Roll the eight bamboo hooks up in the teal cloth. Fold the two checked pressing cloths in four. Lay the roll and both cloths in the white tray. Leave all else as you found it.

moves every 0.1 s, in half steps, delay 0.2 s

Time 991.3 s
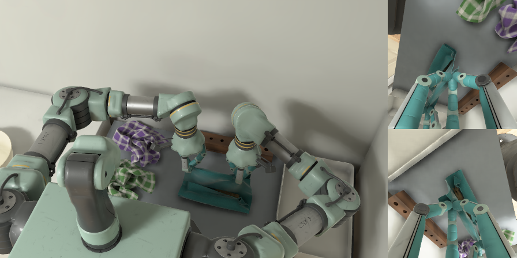C549 R532772442499600499404499473002t500491643i507504643m493504643e578727391 L497771451508600497429508570000t500509643i506495643m497499641e421712451

hold
hold
hold
hold
hold
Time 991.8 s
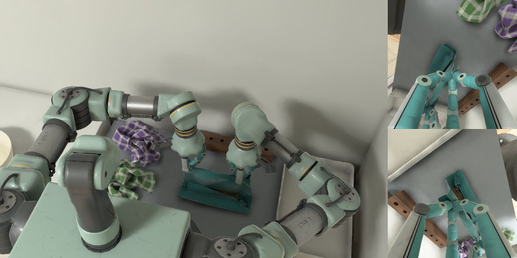C549 R532772442499600499404499473002t500491643i507504643m493504643e578727391 L497771451508600497429508570000t500509643i506495643m497499641e421712451

hold
hold
hold
R496498490 L494500490
R495500480 L493500482
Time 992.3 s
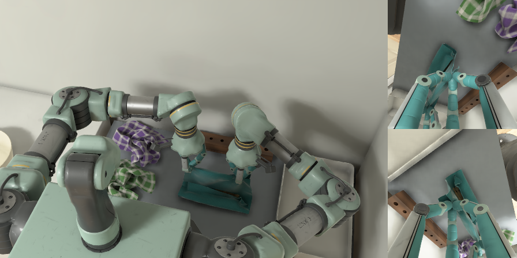C549 R532772442499600499404499473002t500491643i507504643m493504643e578727391 L497771451508600497429508570000t500509643i506495643m497499641e421712451

R493502474 L491502476
R493502472 L491502476
R491502474 L491504476
R491504474 L491506476
R491506476 L491506476
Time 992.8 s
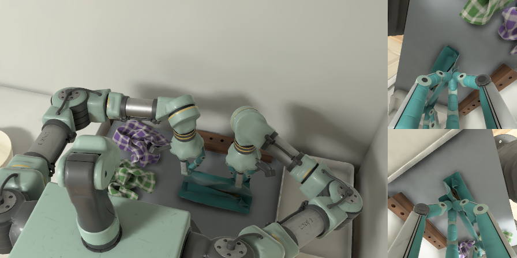C549 R532772438499600499404499473002t500491643i507504643m493504643e580728389 L496772447508600498429508570000t500509643i506495643m497499641e420713451

R493506476 L491506478
R493506476 L491506478
R493506476 L493508478
R493508478 L493510478
R493510478502500500500e499518488 L493510478502500500500
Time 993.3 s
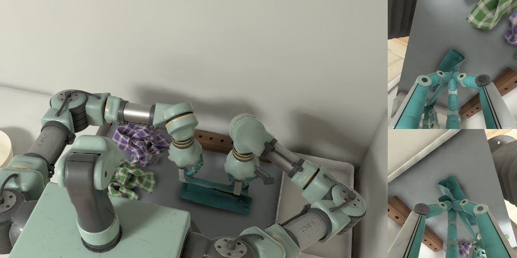C549 R530774433499600499404499473002t500491643i507504643m493504643e581729386 L494774443508600498429508570000t500509643i506495643m497499641e419715451

R493512478e497522488 L493512478
R493512478502500498500 L493512480504500498500
R493514480502500498500 L493514478504500498500
R493514480 L493516480504500498500
R493516482504500498500 L493516480504500498500
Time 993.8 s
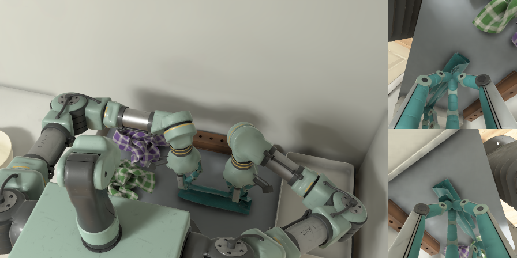C549 R529777428500600500404500473002t500491643i507504643m493504643e582732384 L493777438509600499429507570000t500509643i506495643m497499641e419718451

R495516482 L493518482
R495516484 L493516484504498498500
R495516484502500500500 L495516486
R495516486502500500500 L495516486504500500500
R495516488504500500500 L495516488504500500500
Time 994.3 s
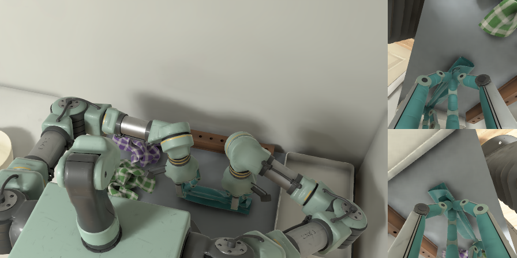C549 R529781425500600502404501473002t500491643i507504643m493504643e582735381 L493781435510600502429506570000t500509643i506495643m497499641e418721450

R494516490 L497518488504500498500
R496516490504500498500 L496518490504500498500
R496516490 L496518490506500498500
R496516490504500498500 L494516492
R496516492 L496516492506500498500
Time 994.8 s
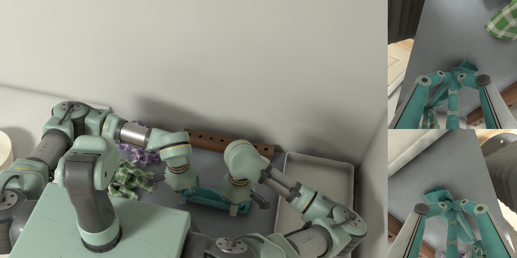C549 R528785423501600504404502473002t500491643i507504643m493504643e582738378 L492785433510599504429504570000t500509643i506495643m497499641e419724449

R496516494 L496516494
R496516498504500498500 L496516496506500498500
R496516498 L498516496
R498516498504500498500 L498514498506498498500
R498514498504500498500 L498514498506498498500e502500500
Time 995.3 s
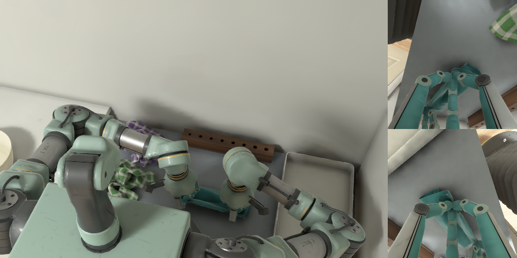C549 R528789422501600507404503474002t500491643i507504643m493504643e581742375 L492789432511599509429502570000t500509643i506495643m497499641e419726448

R498514500 L498514500506498498500e504498500
R498512502504500500500 L498514502506500498500e504494502
R498508502504500500500
hold
hold
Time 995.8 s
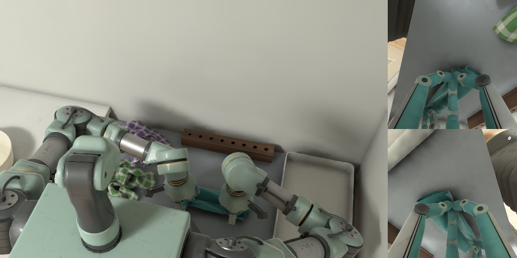C549 R528792423502600509404504474002t500491643i507504643m493504643e580745374 L492792433512599512428500570000t500509643i506495643m497499641e419726448

hold
hold
hold
hold
hold
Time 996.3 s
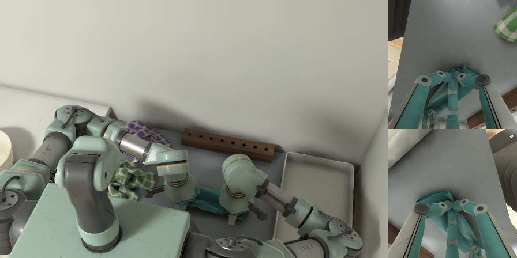C549 R528792423502600510404504474002t500491643i507504643m493504643e580745373 L492792433512598513429500570000t500509643i506495643m497499641e419726448

hold
R498496496 L498498496
Ri476486480 L496498496t500482489i477514482m520510484
R498496494i476486481 L496498494t500484490i479513484m518509486
R496496494t500516491i479488485m521489485 L496498494t500485491i480513485m517509487
R496496494t500511494i484491490m516492490 L496496494t500489494i486509490m511505492
R496496494t500510495i486492491m514493491e496506498 L496496494t500499500i498502499m499498501
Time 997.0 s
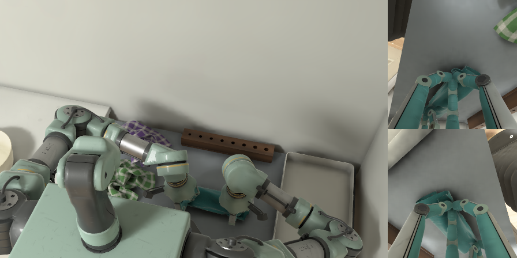C549 R528792422502600510404504474002t500491643i507504643m493504643e580745373 L492792432512598513429500570000t500509643i506495643m497499641e419726448

R498496494t500506497i491495495m509495495 L496496494t500507503i507497503m490493505
R498496494t500498500i500500499m500501500 L496496496t500508502i509496503m487492505
R498494494t500493502i507504503m493505503 L496494496t500507502m490494504
R498490494t500491502i509506503m491506503 L494490496t500504501i505498501
R498482494t500493502 L494482496
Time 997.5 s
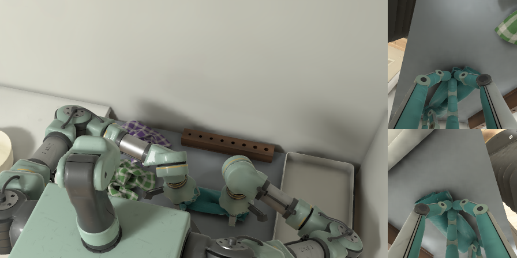C549 R528792421502600510404504473006t500488645i509505644m491505644e580745372 L491792431512598513429500570017t500517646i514492646m486492646e419726448

R498478496 L494478496i502499500m499499500
R498474496i501501500 L494476496t500501500
R498476496t500499500i501500500 L496476496m499499500
R498476498498500500500 L496476500498500500500
R500478502 L498478502496500500500
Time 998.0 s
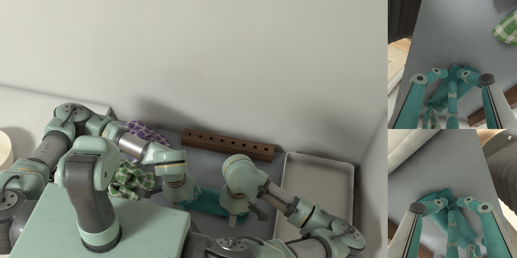C549 R528789421502600510404504473022t500481646i516510647m484509647e582742373 L491789431512598513429500570021t500519647i517491646m484491647e419723449

R500480506496500500500 L500480506494500500500
R500482510496500500500t500499500i501501500m499501500 L500484508492500500500t500501500i501499500m499499500
R499484512494500502500 L502484510492500500500
R501484514t500499500m499501500 L501484512492502500500t500502500m499499500
R503484516496500502500 L503484516492502500500
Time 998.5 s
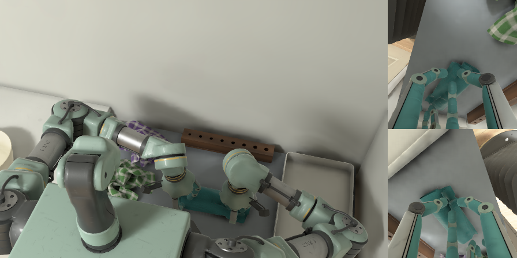C549 R528785422502600508404504473024t500480646i517510647m483510647e582739376 L491785432512599509429502570023t500520647i517490647m483490647e418722450

R503486518496500500500 L503486516m499500500
R501488514m499500500 L501490512496500500500
R500492508498500500500
L498496502498500500500
hold
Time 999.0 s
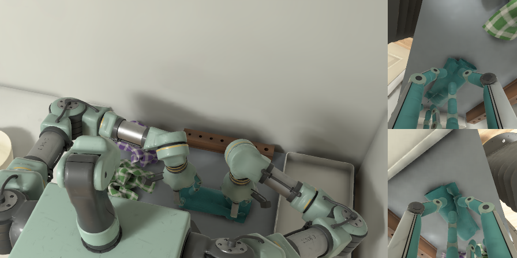C549 R529783425501600505404502473026t500479646i518510647m482510647e582737379 L492783435512599504429505570026t500521647i518490647m482490647e417720450

hold
hold
R504498496498500498500t500498500i502501500m498501500 L484490507500506496500t500502500i502499500m498499500
R510498494496500498500t500496500i504502500m497502500 L469484515498510492500t500504500i504498500m497498500
R514500493494500496500t500496500m497502500 L459478520497516488500t500504500i504498500m496498500
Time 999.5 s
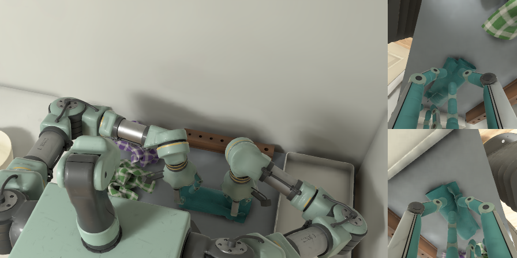C549 R530783425501600504404502473028t500478646i519511647m481511647e582737379 L491782435513599503430506571028t500522647i519489647m481489647e416720450

R514500495494500496500t500496500i503502500m497502500 L457476522495518486500m497498500
R514500495492500496500i502502500 L459478520495518486500t500504500i504498500m496498500
R516500495492500496500t500496500i503502500m496502500 L461478522497518488500m497498500
R516500493492500496500m497502500 L461482520497518488500t500504500i504497500m496497500
R514502493492500498500t500496500i504502500m497502500 L463484520497518488500t500503500i503498500m497498500
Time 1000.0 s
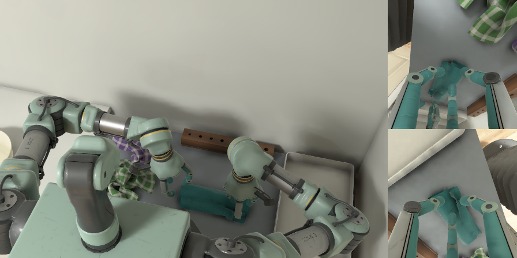C549 R533783424503600500404503473038t500473646i523513647m477513647e583735379 L484779440521598499439514578039t500528647i524486647m476487647e402720451

R512502495494500498500m497502500 L463486518495518486500t500504500i504498500m496498500
R510502494494500496500t500496500i504502500m497502500 L465488516495516486500
R508502494494500496500m497502500 L465490516497516486500t500505500i504498500m496498500
R508504496492502496500m498501500 L467492515501514488500t500503500
R506506496492502496500e494506506 L467494515503514488500t500505500i504497500m496497500
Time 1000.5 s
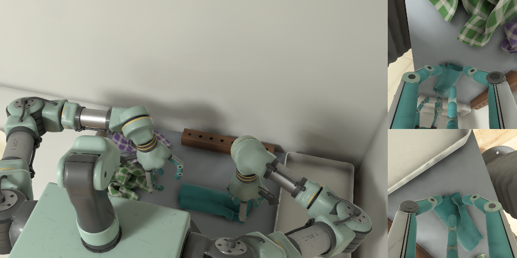C549 R536784423506600494404504473049t500467646i528516647m472516647e584733379 L476776444531595492452522585051t500534647i529483647m471483647e389720449

R506508496494500496500 L469494515505514488500t500503500i503498500m497498500
R506510494494500496500 L469494515505514488500t500505500i505497500m496497500
R506514494494500494500 L471496513505514488500t500503500i503498500
R504516496494500494500 L471496513502514490500t500505500i505497500m495497500
R504516496494500494500 L473496513502514490500t500503500i503499500m497499500
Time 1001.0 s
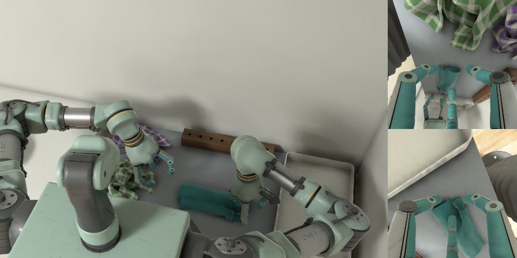C549 R538787422509599490404506473050t500467646i528516647m471516647e583734380 L471775447537593492462523589063t500540647i534480647m466480647e379720446

R502516496 L473496513505514488500t500505500i505498500m495498500
R502514496494500496500 L475496513505514488500i503498500
R500512496 L476496509505514488500t500505500i505497500m495497500
R498508496 L478496509502514490500i503498500
R498508494 L484498505502510492500
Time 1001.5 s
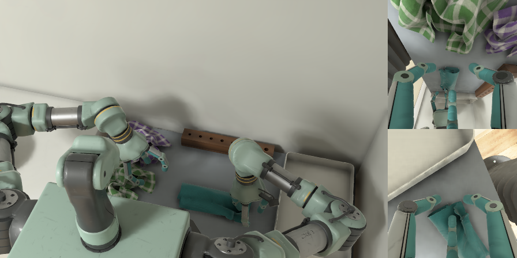C549 R538790422512598486404508473050t500467646i528516647m471516647e581735381 L466775450544589490474524594077t500546647i540477647m460477647e371721443

R496506490
R496504490
R499502488
R497500488
R495500486
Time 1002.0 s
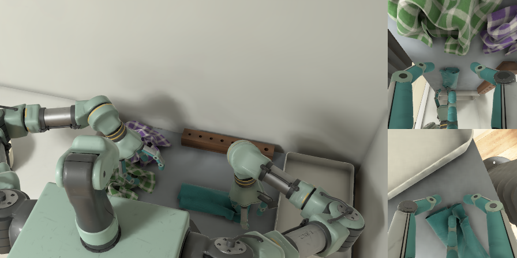C549 R538792421512598486404508473050t500467646i528516647m471516647e581736380 L464775451546588489478524595079t500548647i541476647m458476647e369721442

R493498484
R493498484
R493498482
R491498482
R491498480
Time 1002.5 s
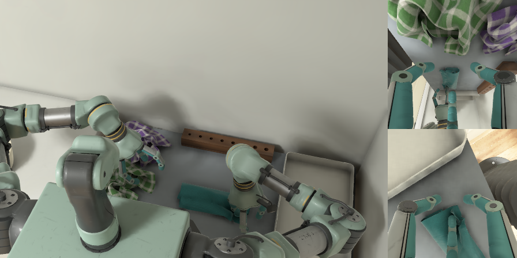C549 R537792418512598486404508473050t500467646i528516647m471516647e582736379 L464775451546588489478524595079t500548647i541476647m458476647e369721442

R489498477
R489498475
R489498475
hold
R494498490
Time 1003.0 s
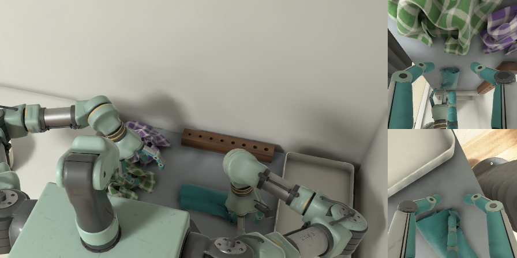C549 R535792413512598486404508473050t500467646i528516647m471516647e583736378 L464775451546588489478524595079t500548647i541476647m458476647e369721442

hold
hold
hold
R500488500502500502500t500499500i501500500m499501500
R500480500502498506500t500498500i502501500m498501500
R500472502502496508500
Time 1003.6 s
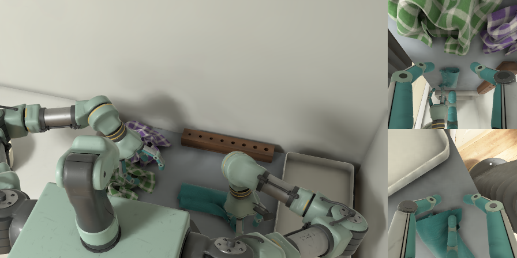C549 R534792412512598486404508473051t500467646i529516647m471516647e583736378 L464775451546588489478524595079t500548647i541476647m458476647e369721442

R500474502502494508500t500498500i502501500m498501500e506496494
R498478500502494508500e504500494
R498484500502492508500t500498500i502501500m498501500e502504492
R494490500502490508500e500508492
R490494500502490508500t500497500i503502500m498501500
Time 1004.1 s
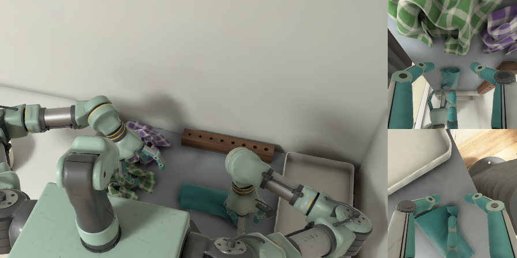C549 R534788413507599487405503470056t500464646i531518647m469518647e584735377 L464775451546588489478524595079t500548647i541476647m458476647e369721442

R484496497502488510500t500498500i502501500m498501500
R478496499504488510500t500497500i503502500m497502500
R474498499504488510500
R470498499504486508500t500497500i503502500m497502500
R468498499504486508500
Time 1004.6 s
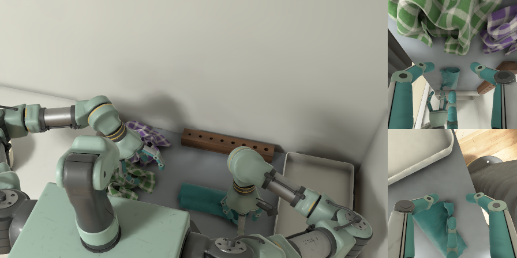C549 R531787413501599489408497462064t500460646i534520647m466520647e584737375 L464775451546588489478524595079t500548647i541476647m458476647e369721442

R466498498504486508500t500497500i502501500m497501500
R468498499504488510500i502501500m498501500
R470498499504488510500t500497500i503502500m497502500
R476498499504488508500m498501500
R480500499504488508500
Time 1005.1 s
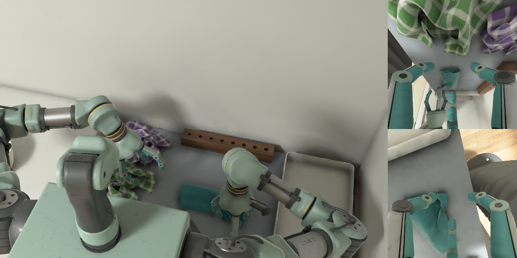C549 R525788413497600491411493454070t500457646i537521647m463521647e581740376 L464775451546588489478524595079t500548647i541476647m458476647e369721442

R486504497502490506500
R490508498
R494514498
R496518498
R496518498
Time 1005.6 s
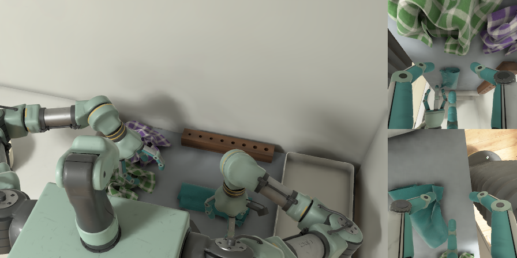C549 R521789413492599492415489448074t500455646i539523647m461522647e580743376 L464775451546588489478524595079t500548647i541476647m458476647e369721442

R494514498
R492508500
R490504502
R484500501e485512511
R480498503
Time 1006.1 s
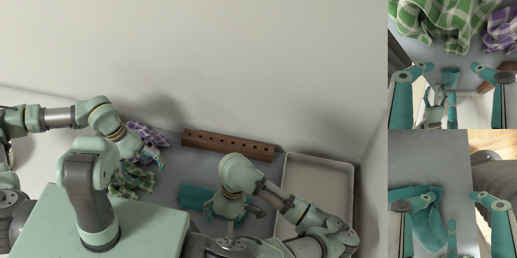C549 R520792414492599492415489448074t500455646i539523647m461522647e579745375 L464775451546588489478524595079t500548647i541476647m458476647e369721442

R476496503
R474496505
R472496507
R470498507
R470498507
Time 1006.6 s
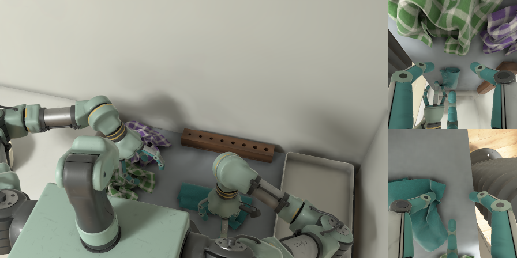C549 R516792415492599492415489448074t500455646i539523647m461522647e575747379 L464775451546588489478524595079t500548647i541476647m458476647e369721442

R470498507
R472498507
R472498507
R472496507
R472496505
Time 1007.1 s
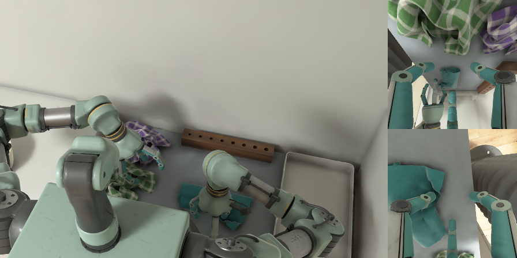C549 R509792416492599492415489448074t500455646i539523647m461522647e571747384 L464775451546588489478524595079t500548647i541476647m458476647e369721442

R472498505
R472498505e475510517
R472498507
R470498507
R470498507
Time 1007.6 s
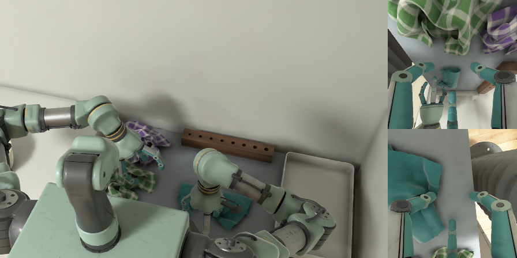C549 R504792418493599492415490448074t500455646i539523647m461522647e567748388 L464775451546588489478524595079t500548647i541476647m458476647e369721442

R470498507
R470496507
R472496507
R480496505
hold
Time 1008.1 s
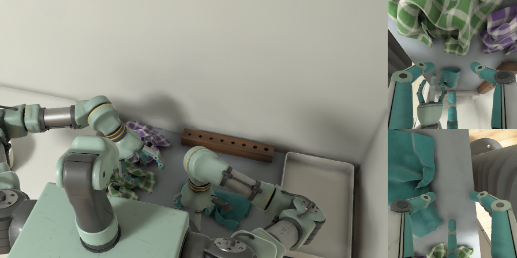C549 R497792420493599492415489448074t500455646i539523647m461522647e562748392 L464775451546588489478524595079t500548647i541476647m458476647e369721442

hold
hold
R500498498
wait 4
R502498498
hold
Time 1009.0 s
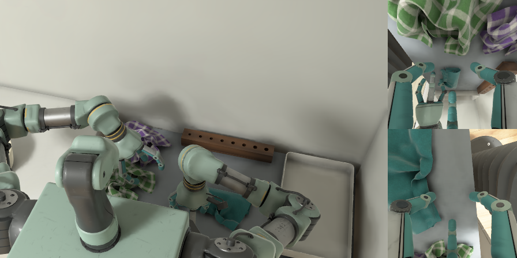C549 R496792420492599492415489448074t500455646i539523647m461522647e561748393 L464775451546588489478524595079t500548647i541476647m458476647e369721442

hold
hold
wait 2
R500488494
R500478492
R500470492
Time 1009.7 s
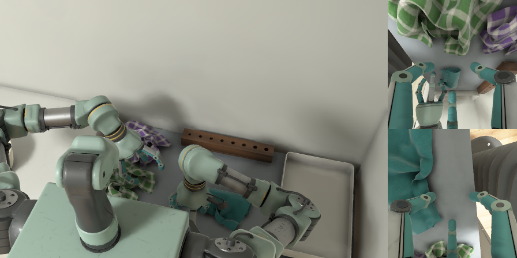C549 R496791420492599492415489448074t500455646i539523647m461522647e561748393 L464775451546588489478524595079t500548647i541476647m458476647e369721442

R502468494
R502472494
R504476496t500501500i499499500m501500500
R506482494500504498500t500504500i494497499m506497499
R508486494502506496500t500503500i497498500m502499500e504492502
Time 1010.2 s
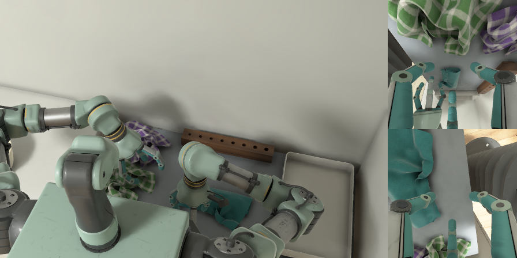C549 R497786419492599492415489448073t500456646i539522647m462522647e563743396 L464775451546588489478524595079t500548647i541476647m458476647e369721442

R512490495502508494500t500506499i492496498m508495498
R514492495502508494500t500502500i499500500m501500500
R518492495502508494500
R522492495502510496500i501500501m500500501
R526492495502510496500t500501500m500500501
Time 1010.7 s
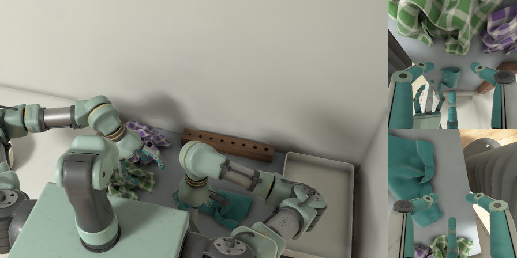C549 R499785419495600494412493452063t500460646i534520646m467520646e565741396 L464775451546588489478524595079t500548647i541476647m458476647e369721442

R528492493502510496500t500503500i498499500m501499500
R532492493502508494500t500506499i493496498m506496498
R536494492502508494500t500503500i497498500m502498500
R538494492502508494500t500504499i494497499m506496499
R542494492500510494500t500510498i488493497m512493497
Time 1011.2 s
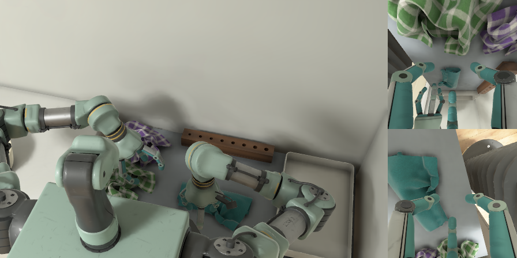C549 R506784418499600496409497458054t500465646i530517646m470517646e569738394 L464775451546588489478524595079t500548647i541476647m458476647e369721442

R544494492500510494500t500502500i498499500m503499500e527492477
R548496492502510494500t500505500i494496499m506497499
R552496492502508494500t500496502i506503502m495503502
R554496492502508494500t500498501i503501501m497502501
R556496493502508494500t500498501i504502502
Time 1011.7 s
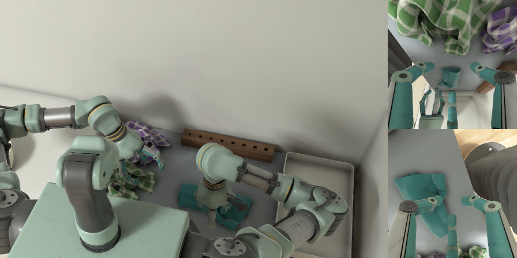C549 R516783417503600497407501465043t500469646i525514645m475514646e575736389 L464775451546588489478524595079t500548647i541476647m458476647e369721442

R558496491502510496500i501501501
R562498491502510496500t500504499i495498499m505497499
R562498493502510494500t500502500i499500500m500500501
R544498494t500505499i494496498m505497499
R524496497t500499501i502501501m498501501
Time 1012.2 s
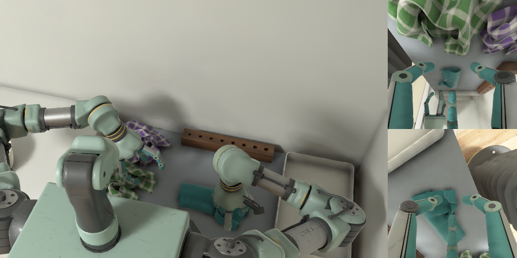C549 R528783415506600498404505471042t500471646i525514646m475514646e583733380 L464775451546588489478524595079t500548647i541476647m458476647e369721442

hold
hold
hold
hold
R486496507504488498500e485514511
R473496517506478498500t500498500i502501500m498501500
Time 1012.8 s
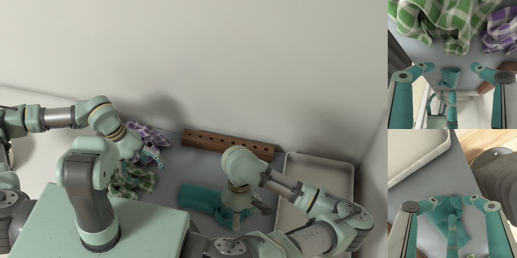C549 R530783415507600498404506472045t500470647i526515647m474515647e585732379 L464775451546588489478524595079t500548647i541476647m458476647e369721442

R463494526508470496500
R461494528510466496500t500498500m498501500
R463494528510466494500
R463496526512466495500t500498500i502501500m498501500
R465496526512466495500
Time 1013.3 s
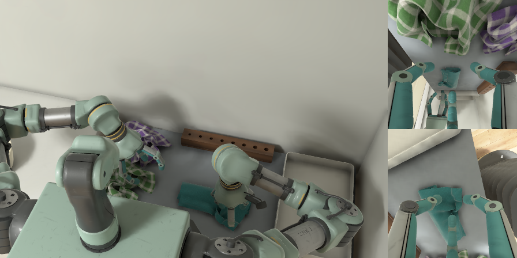C549 R523782421509599506413510452049t500467647i528516647m472516647e579735384 L464775451546588489478524595079t500548647i541476647m458476647e369721442

R467496527512466497500t500498500i502501500m498501500
R469496525510466496500
R469496525510466496500t500498500i502501500m498501500e469530515
R471498525510466494500
R471498525510464494500t500498500i502501500m498501500
